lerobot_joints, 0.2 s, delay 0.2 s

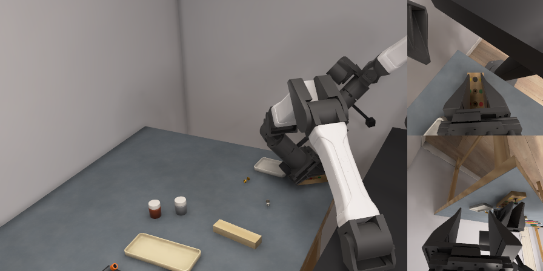R joints 1 -19 153 9 64 -29, 324 -240 73, 54 45 -72, -64 77 0, 60. L joints 46 53 76 50 49 91, 275 -131 36, -47 -45 -76, -70 71 1, 24. Camera -38 955 703, 50 -74 -45, -84 -54 -5
{"right_j1.pos": 1.2, "right_j2.pos": -19.4, "right_j3.pos": 152.7, "right_j4.pos": 9.3, "right_j5.pos": 64.1, "right_j6.pos": -29.5, "right_grip.pos": 80, "left_j1.pos": 46.1, "left_j2.pos": 53.0, "left_j3.pos": 76.3, "left_j4.pos": 50.5, "left_j5.pos": 49.3, "left_j6.pos": 90.9, "left_grip.pos": 32}

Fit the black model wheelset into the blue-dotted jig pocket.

{"right_j1.pos": 1.2, "right_j2.pos": -19.4, "right_j3.pos": 152.7, "right_j4.pos": 9.3, "right_j5.pos": 64.1, "right_j6.pos": -29.5, "right_grip.pos": 80, "left_j1.pos": 46.1, "left_j2.pos": 53.3, "left_j3.pos": 76.4, "left_j4.pos": 50.0, "left_j5.pos": 49.3, "left_j6.pos": 90.9, "left_grip.pos": 12}
